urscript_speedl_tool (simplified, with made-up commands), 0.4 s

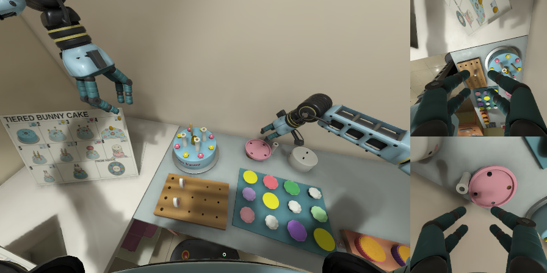R 291 452 413, -14 92 37, -92 2 -38, 41, tips 19 -29 131, 19 28 131, -19 28 131, -19 -28 131. L -236 218 309, 16 98 -8, 45 0 90, 29, tips 19 23 131, 19 -22 131, -19 -22 131, -19 23 131. Base. Camera 580, 0 75 66, 100 0 0

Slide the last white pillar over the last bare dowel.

right: speedl(in_tool([0.031, -0.043, 0.029, 0.03, -0.04, 0.13]), a=5)
right: rq_move(162)
right: set_thumb([0.000, 0.000, 0.000])
right: set_index([0.000, 0.000, 0.000])
right: set_middle([0.000, 0.000, 0.000])
right: set_ring([0.000, 0.000, 0.000])
left: speedl(in_tool([-0.001, 0.000, 0.000, 0.00, 0.00, 0.00]), a=5)
left: rq_move(188)
left: set_thumb([0.000, 0.000, 0.000])
left: set_index([0.000, 0.000, 0.000])
left: set_middle([0.000, 0.000, 0.000])
left: set_ring([0.000, 0.000, 0.000])
set_base([0.000, 0.000, 0.000])
